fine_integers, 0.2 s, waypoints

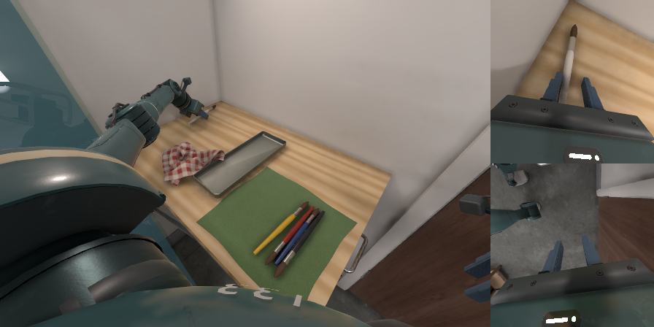R 427 -196 876, 0 -1 -100, 100 -2 0, 36. L 593 689 836, 66 9 -75, 14 -99 1, 38. Base. Head 38 42. Camera 95 52 1249, 59 46 -67, 62 -79 0
42713,-19569,87620,22379,21986,-74,3613,59344,68933,83597,-28876,-2092,-10982,3769,0,0,0,6640,7313

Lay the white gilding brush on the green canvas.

42704,-19562,87631,22378,21986,-73,3613,59335,68932,83565,-28837,-2083,-11011,3268,-2,-2,-5,6633,7313
